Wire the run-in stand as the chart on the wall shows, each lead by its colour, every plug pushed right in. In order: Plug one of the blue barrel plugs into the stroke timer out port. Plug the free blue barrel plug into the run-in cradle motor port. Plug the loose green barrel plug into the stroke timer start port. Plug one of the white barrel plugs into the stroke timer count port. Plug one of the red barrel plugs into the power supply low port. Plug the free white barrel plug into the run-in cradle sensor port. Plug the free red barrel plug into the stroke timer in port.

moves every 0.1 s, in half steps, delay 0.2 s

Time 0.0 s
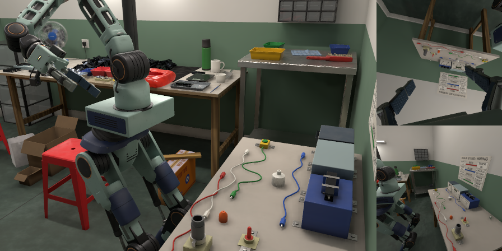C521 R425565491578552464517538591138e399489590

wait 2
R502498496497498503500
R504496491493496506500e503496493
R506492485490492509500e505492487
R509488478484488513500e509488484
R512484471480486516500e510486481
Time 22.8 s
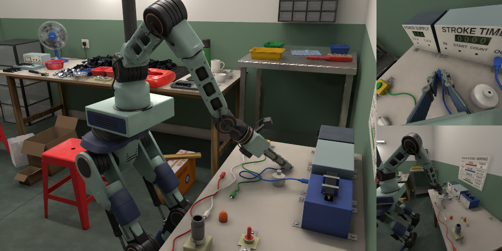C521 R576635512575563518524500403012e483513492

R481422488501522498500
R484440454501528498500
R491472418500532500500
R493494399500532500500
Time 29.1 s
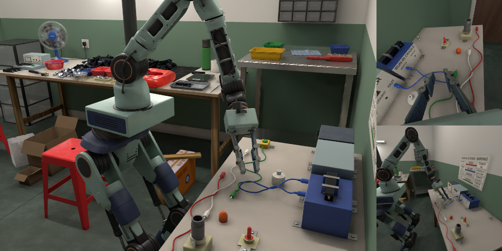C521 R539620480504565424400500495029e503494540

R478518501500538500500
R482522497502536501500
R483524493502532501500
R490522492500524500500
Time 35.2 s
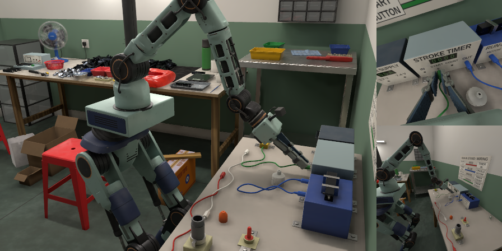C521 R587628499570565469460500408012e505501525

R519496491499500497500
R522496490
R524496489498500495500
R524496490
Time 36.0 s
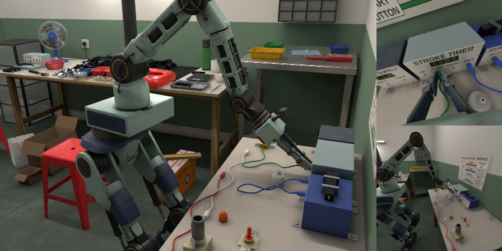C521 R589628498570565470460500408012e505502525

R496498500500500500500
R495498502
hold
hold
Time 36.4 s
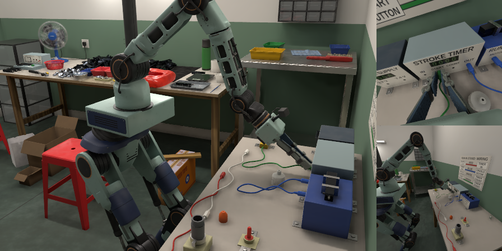C521 R589628498570565470460500408012e505502525

R498500499500500500512
R500500500
hold
R500496500500500500504
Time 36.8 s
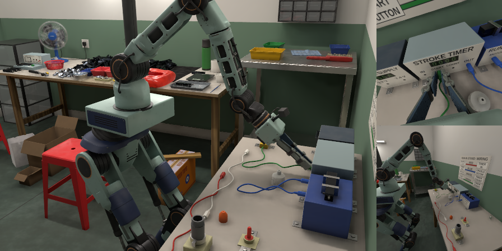C521 R589628498570565470460500408017e505502525

R492484503
R484472506500496500500
R475464509497484497503
R467464510497474492500
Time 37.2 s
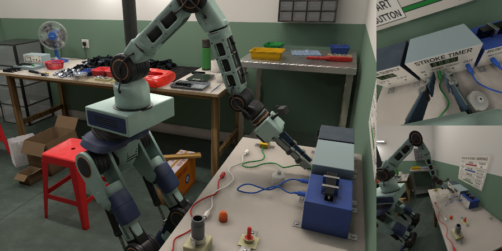C521 R588625499570565470460500408026e504501525

R460472518499468493500
R458484523500464496500
R458492528500462496500
R457496530500464496500
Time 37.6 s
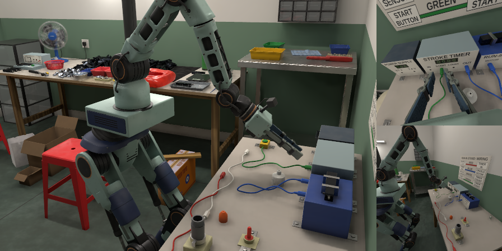C521 R580618502577561483479499402029e493495519

R454500533500464496500
R455502535502462496500
R455502535501462498500
R454502533501462498500e448512459
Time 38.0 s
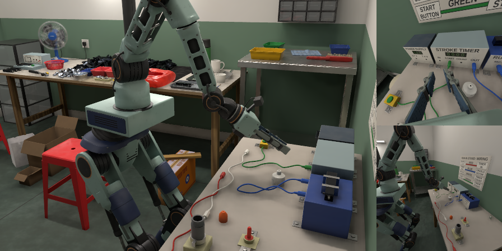C521 R571617509581559504506499400029e482495509

R456502533500462500500e454512465
R456502532500462500500
R458502532500464500500
R457504534499464502500
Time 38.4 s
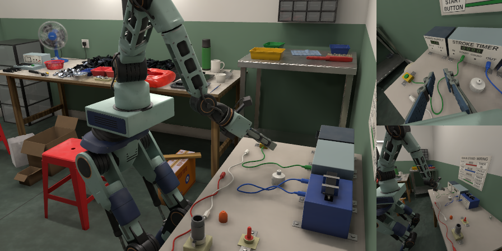C521 R561617517577558527534499406029e472497501

R459504535499464502500
R461504536499462502500
R466508534498462504500
R472514531498464506500
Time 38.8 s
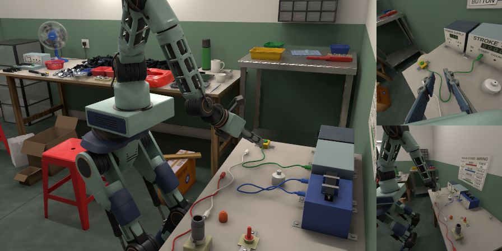C521 R551618525566559546558499418029e469497500

R480520531496464505500
R488526529496464505500
R495530526493466506500
R500534522493470506500
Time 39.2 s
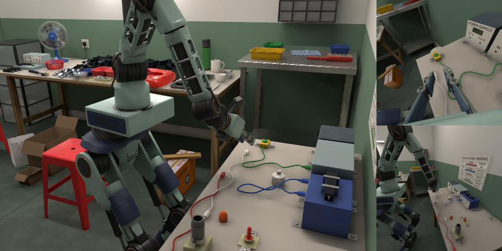C521 R546621532550562561578499437029e474498501

R504528517494478504500e531522498
R504522510495484502500e521518496
R504510506e513508501
R501504503500498500500
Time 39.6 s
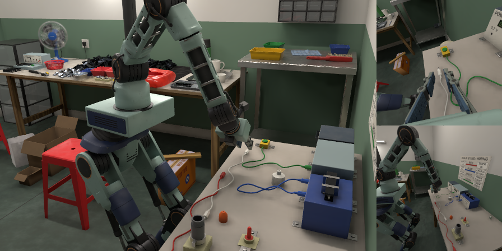C521 R545628536534566567589500455029e483503501

hold
hold
R505506509
R508514516
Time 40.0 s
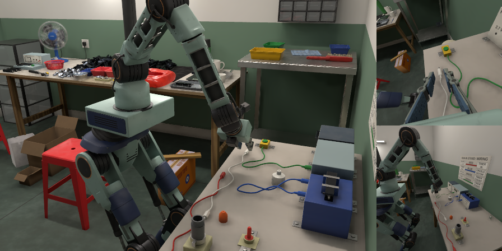C521 R546628536533566568590500457029e485504501

R508520516
R505520513500500500497
R505520509
R504516506
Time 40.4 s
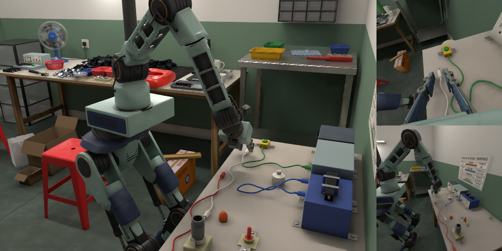C521 R547632539533566568590500457029e486506500

hold
R500502500
hold
R500500500499500502474
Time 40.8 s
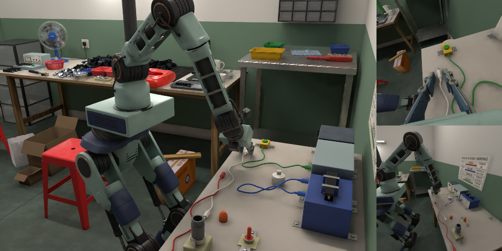C521 R548634540533566568590500457026e488509499

hold
R500500500
hold
hold
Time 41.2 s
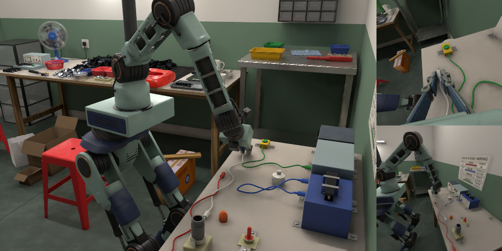C521 R548634540532567567590500457012e488509499

hold
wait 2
R500482500500506500500
R498458499500514500500
R496428498501524498500
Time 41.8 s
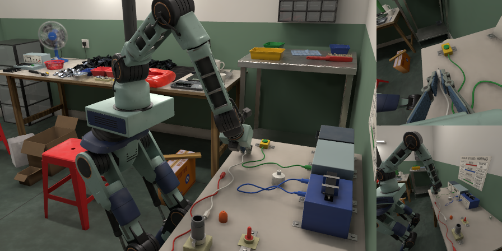C521 R548634540532567567590500457012e488509499

R498408499501530498500
R499398497503534499500e428414563
R500398496503536499500e429418576
R503406488503536499500e438428585
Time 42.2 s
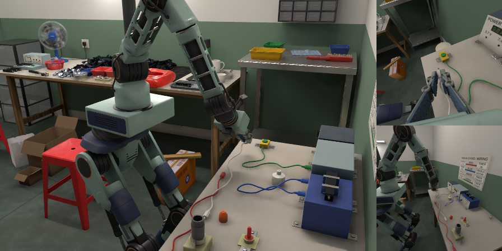C521 R547620540544567560581499442012e478495507

R509418480503536499500e450444583
R518436467503538499500e460462568
R524454454503538499500
R534480434503538499500
